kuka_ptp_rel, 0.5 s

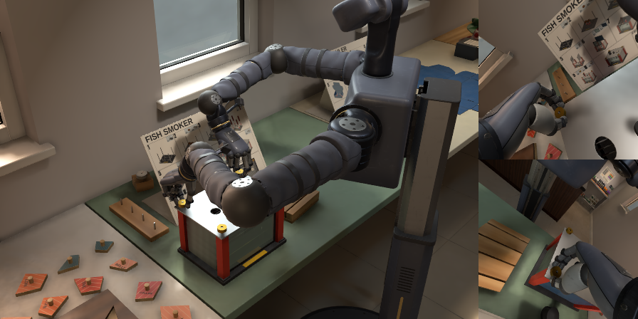R joints 87 12 -97 84 126 -79 -88, 411 41 185, 0 -1 -100, -90 44 0, 18, tips 15 31 124, 24 63 125, 6 64 126, -10 40 64, -21 39 57. L joints 94 68 -107 120 62 -48 39, 501 241 184, -1 1 -100, -91 41 1, 17, tips 16 -30 124, 24 -62 125, 6 -63 126, -10 -40 63, -21 -39 57. Torso joints 762. Base. Camera -75 1307 1062, 30 -79 -53, -94 -35 -1

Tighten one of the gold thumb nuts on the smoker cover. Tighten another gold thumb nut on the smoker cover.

R: PTP_REL {A1 4.71, A2 10.29, A3 -5.93, A4 16.28, A5 -8.42, A6 27.40, A7 37.48}
R: GRIP(2.8)
R: SET_thumb({thumb_x 0.3, thumb_y 1.2, thumb_z -0.7})
R: SET_index({index_x -0.4, index_y -1.1, index_z 0.1})
R: SET_middle({middle_x 0.4, middle_y -0.3, middle_z -0.9})
R: SET_ring({ring_x 0.2, ring_y -0.1, ring_z -5.0})
R: SET_little({little_x -0.1, little_y 1.0, little_z -3.9})
L: PTP_REL {A1 -2.18, A2 -2.18, A3 3.53, A4 -14.02, A5 43.32, A6 -0.79, A7 -69.79}
L: GRIP(2.4)
L: SET_thumb({thumb_x -0.8, thumb_y -1.0, thumb_z -0.3})
L: SET_index({index_x -0.3, index_y 1.2, index_z -0.3})
L: SET_middle({middle_x 0.3, middle_y 2.0, middle_z -0.7})
L: SET_ring({ring_x 0.1, ring_y 0.1, ring_z -4.0})
L: SET_little({little_x 0.3, little_y -0.3, little_z -2.8})
SET_torso({t1 -1.3})
